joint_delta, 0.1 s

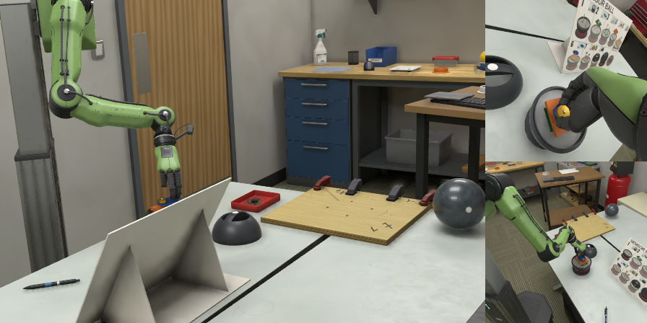R joints -15 34 93 -83 101, 308 -465 883, 0 5 -100, -6 -100 -5, 21, tips 15 27 125, 24 62 125, 6 64 125, -10 42 57. Torso joints 904. Base. Camera 134 -2298 1446, 20 95 -25, 97 -22 -5

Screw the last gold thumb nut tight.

R501499499500499509t500495500i500507501m500506500r500499502 B500500500
